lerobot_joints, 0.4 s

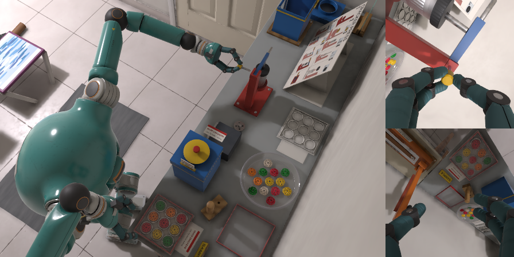R joints 39 129 48 125 -46 95 130, 298 -228 384, 43 -1 -90, -39 90 -19, 70, tips 0 -44 146, 12 43 146, -12 43 146. L joints 140 122 -134 105 48 24 -106, 574 457 256, 91 -40 -2, 22 45 86, 5, tips 0 11 144, 12 -11 146, -12 -10 146. Torso joints 396. Base. Camera 530 -414 1440, -8 43 -90, 99 13 -2
{"right_j1.pos": 38.6, "right_j2.pos": 128.8, "right_j3.pos": 48.0, "right_j4.pos": 124.7, "right_j5.pos": -45.7, "right_j6.pos": 95.1, "right_j7.pos": 129.6, "right_grip.pos": 55, "right_thumb_x.pos": 0.0, "right_thumb_y.pos": -44.3, "right_thumb_z.pos": 145.7, "right_index_x.pos": 11.5, "right_index_y.pos": 42.7, "right_index_z.pos": 146.4, "right_middle_x.pos": -11.5, "right_middle_y.pos": 42.7, "right_middle_z.pos": 146.4, "left_j1.pos": 140.0, "left_j2.pos": 122.0, "left_j3.pos": -133.6, "left_j4.pos": 104.6, "left_j5.pos": 47.9, "left_j6.pos": 24.4, "left_j7.pos": -105.7, "left_grip.pos": 4, "left_thumb_x.pos": 0.0, "left_thumb_y.pos": 11.5, "left_thumb_z.pos": 144.0, "left_index_x.pos": 11.5, "left_index_y.pos": -11.0, "left_index_z.pos": 145.7, "left_middle_x.pos": -11.5, "left_middle_y.pos": -9.7, "left_middle_z.pos": 146.0, "t1.pos": 396.1, "forward.pos": 0.0, "left.pos": 0.0, "turn_left.pos": 0.0}

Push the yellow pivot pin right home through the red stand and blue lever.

{"right_j1.pos": 38.6, "right_j2.pos": 128.8, "right_j3.pos": 48.0, "right_j4.pos": 124.7, "right_j5.pos": -45.7, "right_j6.pos": 95.1, "right_j7.pos": 129.6, "right_grip.pos": 56, "right_thumb_x.pos": 0.0, "right_thumb_y.pos": -44.4, "right_thumb_z.pos": 145.7, "right_index_x.pos": 11.5, "right_index_y.pos": 42.4, "right_index_z.pos": 146.5, "right_middle_x.pos": -11.5, "right_middle_y.pos": 42.4, "right_middle_z.pos": 146.5, "left_j1.pos": 136.3, "left_j2.pos": 120.4, "left_j3.pos": -129.1, "left_j4.pos": 103.6, "left_j5.pos": 42.1, "left_j6.pos": 24.6, "left_j7.pos": -98.6, "left_grip.pos": 0, "left_thumb_x.pos": 0.0, "left_thumb_y.pos": -14.5, "left_thumb_z.pos": 129.7, "left_index_x.pos": 11.5, "left_index_y.pos": 10.9, "left_index_z.pos": 134.7, "left_middle_x.pos": -11.5, "left_middle_y.pos": 12.7, "left_middle_z.pos": 134.2, "t1.pos": 396.1, "forward.pos": 0.0, "left.pos": 0.1, "turn_left.pos": 0.0}
